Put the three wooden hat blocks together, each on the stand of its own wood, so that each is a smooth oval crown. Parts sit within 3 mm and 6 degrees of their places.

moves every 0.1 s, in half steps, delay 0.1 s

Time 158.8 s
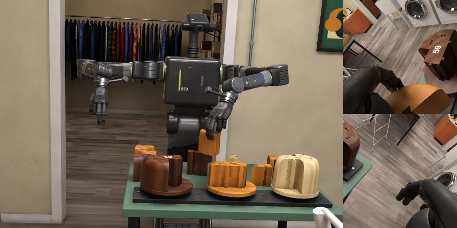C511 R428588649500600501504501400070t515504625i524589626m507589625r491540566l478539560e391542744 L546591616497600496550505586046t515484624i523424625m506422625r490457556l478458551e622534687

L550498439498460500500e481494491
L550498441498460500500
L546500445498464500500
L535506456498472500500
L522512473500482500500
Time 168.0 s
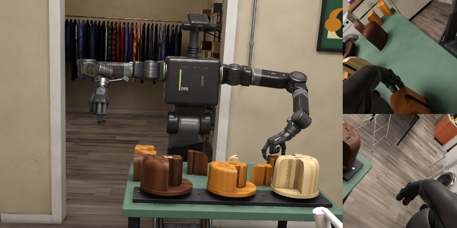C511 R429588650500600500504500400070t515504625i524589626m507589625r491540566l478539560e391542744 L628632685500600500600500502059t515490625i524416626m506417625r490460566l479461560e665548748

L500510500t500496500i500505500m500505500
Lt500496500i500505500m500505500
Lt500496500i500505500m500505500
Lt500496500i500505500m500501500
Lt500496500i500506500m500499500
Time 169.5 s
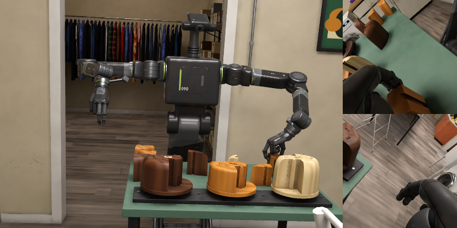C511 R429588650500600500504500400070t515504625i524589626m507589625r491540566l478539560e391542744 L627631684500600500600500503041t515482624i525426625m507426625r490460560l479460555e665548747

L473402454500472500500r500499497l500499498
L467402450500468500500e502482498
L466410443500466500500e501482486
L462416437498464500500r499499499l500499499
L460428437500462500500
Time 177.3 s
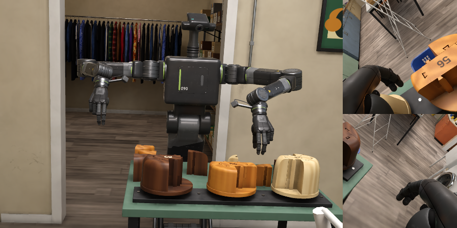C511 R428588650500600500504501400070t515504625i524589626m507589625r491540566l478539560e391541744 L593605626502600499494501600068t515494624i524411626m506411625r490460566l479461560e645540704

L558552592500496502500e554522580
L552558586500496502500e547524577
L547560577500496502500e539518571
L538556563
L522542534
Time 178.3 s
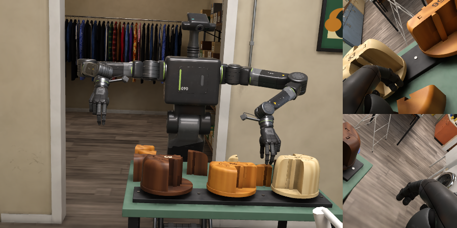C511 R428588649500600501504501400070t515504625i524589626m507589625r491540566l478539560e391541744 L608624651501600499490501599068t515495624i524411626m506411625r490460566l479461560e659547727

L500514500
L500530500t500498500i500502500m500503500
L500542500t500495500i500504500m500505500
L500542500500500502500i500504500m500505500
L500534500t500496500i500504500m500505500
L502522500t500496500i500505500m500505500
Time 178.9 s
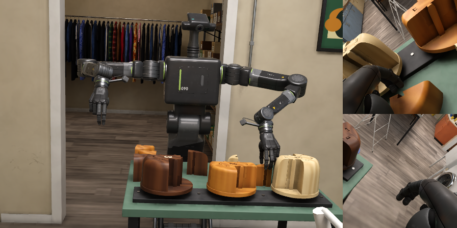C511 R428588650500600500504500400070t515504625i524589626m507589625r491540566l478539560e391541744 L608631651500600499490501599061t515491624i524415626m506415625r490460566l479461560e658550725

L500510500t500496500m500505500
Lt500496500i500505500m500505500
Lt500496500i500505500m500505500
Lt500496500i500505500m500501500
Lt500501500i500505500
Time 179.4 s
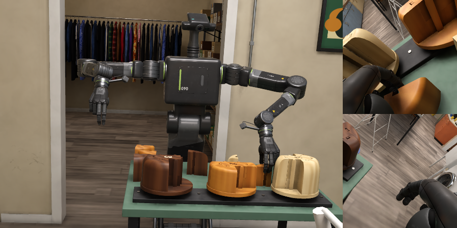C511 R428588650500600500504500400070t515504625i524589626m507589625r491540566l478539560e391541744 L608634651500600499490501599050t515486625i524421626m506421626r490460566l479461560e658551724

Li500505500
Lt500499500i500501500m500502500
Lt501481497i499507499m500509498r500500499l500500499
Lt503464491i498515496m500516495r500500497l500500497
Lt504455484i498521494m499521492l501500497
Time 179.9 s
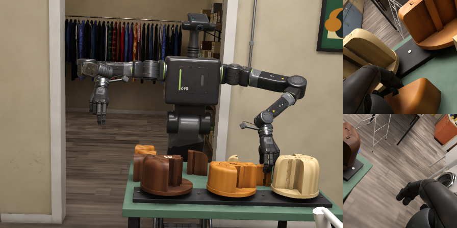C511 R428588650500600500504501400070t515504625i524589626m507589625r491540566l478539560e391541744 L608634651500600499490501599046t515485624i524425626m506423626r490460565l479461559e658551724

Lt504457485i498521494r500500497
Lt504456484i498523493m499523492r500500497l501499497
hold
Lr500500497
L500498498i498523494r500500497l500500498
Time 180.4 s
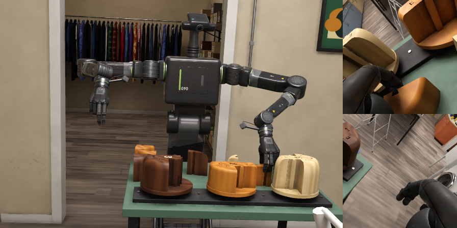C511 R428588650500600500504500400070t515504625i524589626m507589625r491540566l478539560e391541744 L608634651500600499490501599044t515483624i524426625m506423625r490460561l479460555e658551724

hold
hold
Lr500499498l500499498
hold
L500488500
L496468498r499499499l500499499
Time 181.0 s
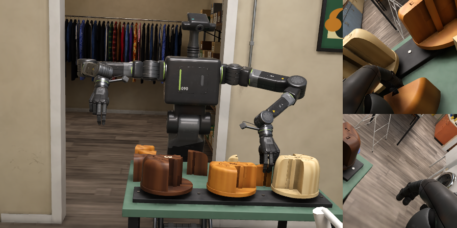C511 R429588650500600500504500400070t515504625i524589626m507589625r491540566l478539560e391541744 L608634650500600499490501599044t515483624i524426625m506423625r491459557l479459552e658551724

L488438493500498500500
L477412486e499468492
L465398480500498500500r500498499e493458479
L458396477
L452404475502498500500
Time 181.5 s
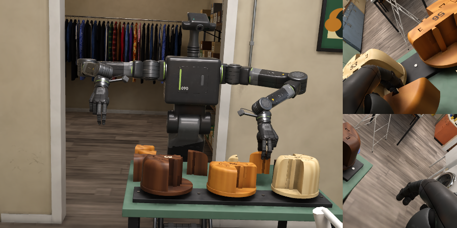C511 R429588650500600500504500400070t515504625i524589626m507589625r491540566l478539560e391541744 L602616647500600499488501599044t515483624i524426625m506423625r490457556l478458551e658545723

L446408470
L436416463502496500500
L429424457
L419438452500496500500e437464423
L413454450500496500500
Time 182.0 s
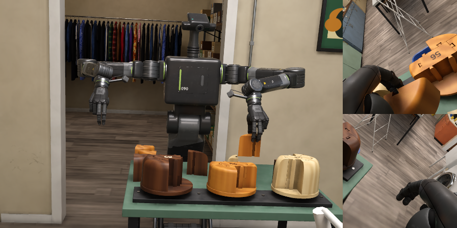C511 R429588650500600501504501400070t515504625i524589626m507589625r491540566l478539560e391541744 L587595638500600500486500599044t515483624i524426625m506423625r490457556l478458551e650538710

L407470447500494500500
L406484445502494500500
L409494449
L417498452500496500500
L438506466e431502459
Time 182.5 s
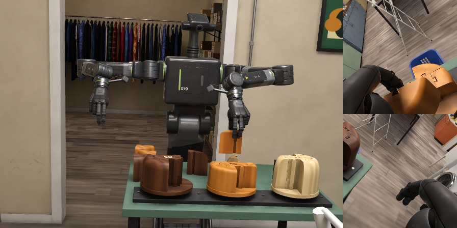C511 R428588649500600501504501400070t515504625i524589626m507589625r491540566l478539560e391542744 L564590625500600502482498598044t515483624i524426625m506423625r490457556l478458551e630534691

L465514482e458502477
L488514493
L500508500
hold
hold
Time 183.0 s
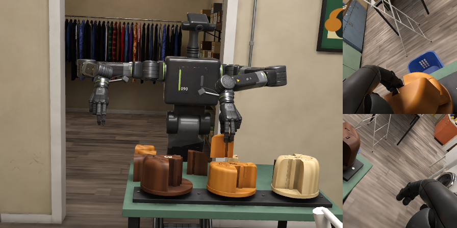C511 R428588649500600501504501400070t515504625i524589626m507589625r491540566l478539560e391542744 L557593620500600501481499598044t515483624i524426625m506423625r490457556l478458551e620535686

hold
hold
hold
hold
L504496504
hold
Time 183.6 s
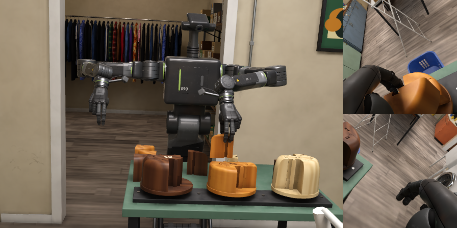C511 R428588649500600501504501400070t515504625i524589626m507589625r491540566l478539560e391542744 L557594620500600501481499598044t515483624i524426625m506423625r490457556l478458551e620535686

hold
hold
L502498502500498502500
L504504502
L504508504502500502500
L504510504502500502500
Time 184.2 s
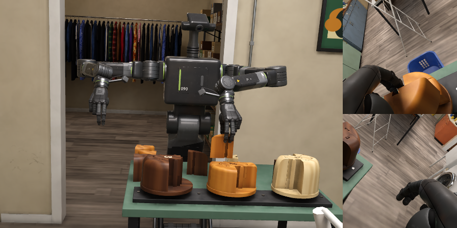C511 R428588649500600501504501400070t515504625i524589626m507589625r491540566l478539560e391542744 L557594621499600501480499598044t515483624i524426625m506423625r490457556l478458551e620535686

L502508504
L502508502500500502500
L502506502
L502504502
L502502502
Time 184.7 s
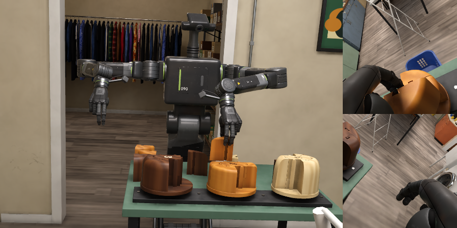C511 R428588649500600501504501400070t515504625i524589626m507589625r491540566l478539560e391542744 L557597621498600502480497598044t515483624i524426625m506423625r490457556l478458551e621537686

L502504502
L502504502
L502506504
L502508502
L502508502
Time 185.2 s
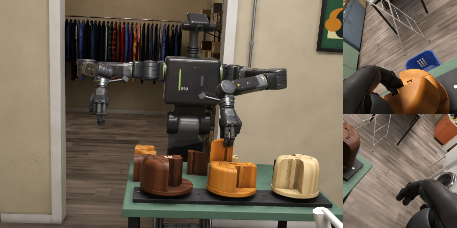C511 R428588649500600501504501400070t515504625i524589626m507589625r491540566l478539560e391542744 L557598621498600502480497598044t515483624i524426625m506423625r490457556l478458551e621538686

L502504502
hold
Li497523493m500522493
hold
hold
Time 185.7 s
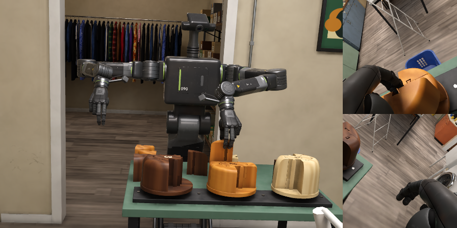C511 R428588649500600501504501400070t515504625i524589626m507589625r491540566l478539560e391542744 L557600621498600502480498598044t515483624i524426625m507423625r490457556l478458551e621539686

L502508502
L502526504498500502500
L502544504496500502500
L502554506t504458485i497522494m499521494
L502550504498500500500t502479496i498511498m499510498e494522498
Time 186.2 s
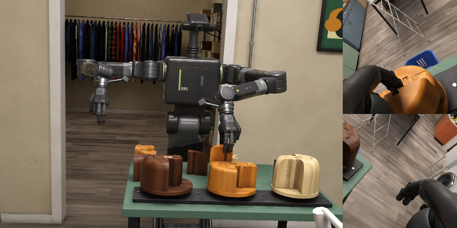C511 R428588649500600501504501400070t515504625i524589626m507589625r491540566l478539560e391542744 L557606621498600500480499598044t515483624i524426625m507423625r490457556l478458551e621542686

L502536504t500501500i501500500m500501500
L502518502i501499500m500499500
Lt500501500i500498500m500498500
Lt500501500i500498500m500498500
Lt500503500i500497500m500497500
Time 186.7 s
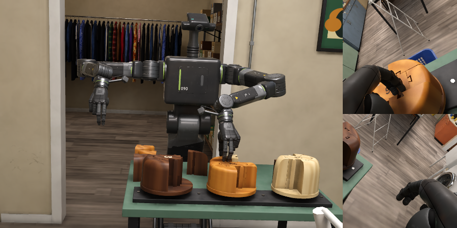C511 R428588649500600501504501400070t515504625i524589626m507589625r491540566l478539560e391541744 L557613621498600500480500598048t515486625i524424625m507421625r490457556l478458551e620546685

Lt500508500i500492500m500492500r500502504l500502504
Lt500508500i500491500m500491500l500501503
L502498502t500505500m500494500r500502507l501502506
Lm500499500r500500504
L502494504t500499500r500500504l500500503
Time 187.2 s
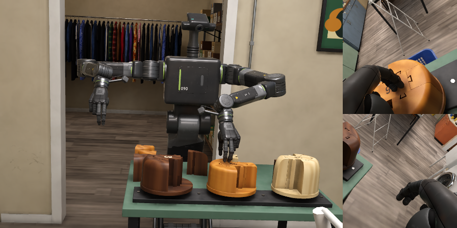C511 R428588649500600501504501400070t515504625i524589626m507589625r491540566l478539560e391541744 L557613621498600500480500598065t515494625i524415626m507412625r490459561l479460555e620545685

L504480506498508500500r500500502l500500502
L507468511498518500500i499500500r500500502l500500502
L511466515498528500500r500500502
L513472519500536500500t500502500i500498500m499499500
L513480521498540500500i500498500r500501501l500500501
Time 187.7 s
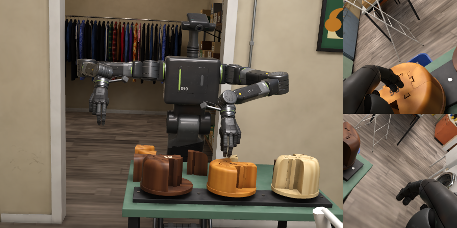C511 R428588649500600501504501400070t515504625i524589626m507589625r491540566l478539560e391541744 L558608623498600499494501600064t515493625i524414625m507413626r490459565l479461559e624543687

L513486521498542500500r500501501e540484525
L512490523498540500500
L513490521498540502500
L513492521498542502500
L513494521498542502500
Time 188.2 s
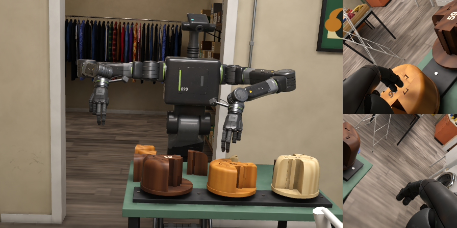C511 R428588649500600501504501400070t515504625i524589626m507589625r491540566l478539560e391542744 L561605628498600498529503596067t515494625i524412625m506412626r490460566l478461560e634540694

L513494521498542500500
L513496521498540500500
L513496521498540502500
L515498521500540502500
L515498521500542502500e515498517
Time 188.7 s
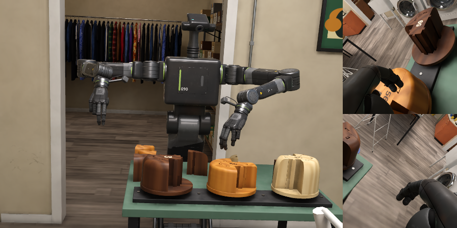C511 R428588649500600501504501400070t515504625i524589626m507589625r491540566l478539560e391542744 L563604633496600497561504579067t515494625i524412625m506412626r490460566l478461560e640540699

L513498521498542502500
L513500521498542502500
L513502521498542500500
L513502521498542502500
L513500521498542502500
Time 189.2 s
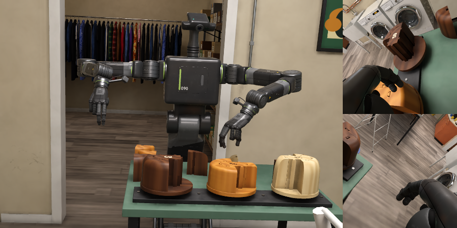C511 R428588649500600501504501400070t515504625i524589626m507589625r491540566l478539560e391541744 L566605638495600498585506553067t515494625i524412625m506412626r490460566l478461560e644542703

L513502521500542502500
L513504521500542502500
L513506521500542502500
L513508521498542502500
L511510521498540502500e492514493
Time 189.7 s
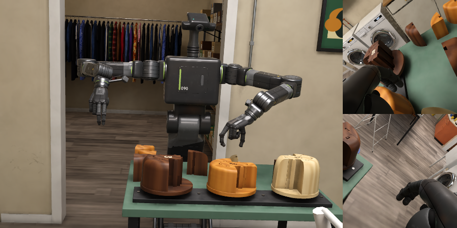C511 R428588649500600501504501400070t515504625i524589626m507589625r491540566l478539560e391541744 L568606643492600499598508519067t515494625i524412625m506412626r490460566l478461560e645548704

L511514521500540502500e491510491
L511520519500538502500
L511526517500536502500
L509532513500526500500
L505530508500516500500
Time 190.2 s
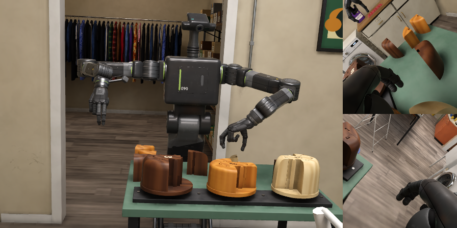C511 R428588649500600501504501400070t515504625i524589626m507589625r491540566l478539560e391541744 L571611647490600501599510486067t515494625i524412625m506412626r490460566l478461560e642552702

L504520504
hold
hold
L500502502
L500522502
L502546502t500498500i500502500m500503500
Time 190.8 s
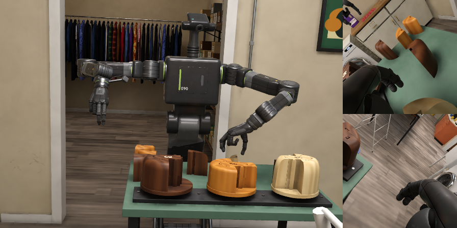C511 R428588649500600501504501400070t515504625i524589626m507589625r491540566l478539560e391541744 L571615648491600502598509482067t515494625i524412625m506412626r490460566l478461560e641555701

L502564502t500496500i500505500m500505500
L502566500e488528497
L502552500t500496500i500505500m500505500e488520495
L502534502t500496500i500505500m500505500e492510495
L502514502t500496500i500505500m500505500e498506500
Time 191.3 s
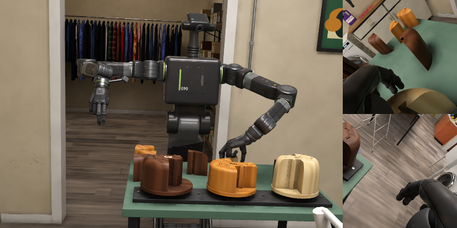C511 R428588649500600501504501400070t515504625i524589626m507589625r491540566l478539560e391541744 L571629648491600502598510482058t515491625i524417625m506417626r490460566l478461560e638561701

Lt500496500i500505500m501505500
L502498502t500496500i500505500m501505500
Lt500496500i500505500m500502500
Lt500496500i500505500m500500499
Lt500499500i500501500m500501500
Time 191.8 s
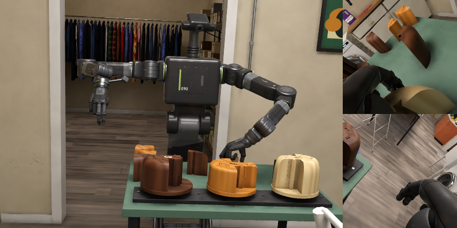C511 R428588649500600501504501400070t515504625i524589626m507589625r491540566l478539560e391542744 L571631648491600502598509482046t515485625i524425626m506424626r490460566l478461560e638562700

Lt501484497i499508498m500510497r500500498l501500499
Lt503468491i498516496m499517495r500500497l501500497
Lt504457484i498522493m499522492
Lt504458485i498521494r500500497
Lt504458484i498523493m499523492r500500497l500500498
L504486498500498500500l501500498
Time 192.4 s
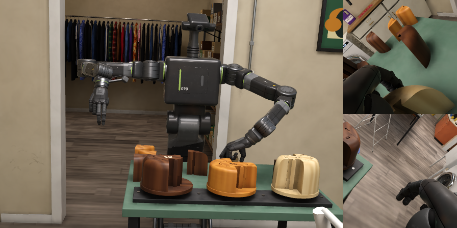C511 R428588649500600501504501400070t515504625i524589626m507589625r491540566l478539560e391542744 L571631648491600502598509482041t515482624i524426625m506425625r490460563l479461557e638562701

L510464495500492500500r500500497l501499498
L521436483500482500500r500500497l500499498
L536412472500470500500
L547402465500462502500r500499497l500500498e536450527
L551402461500458502500e532448524
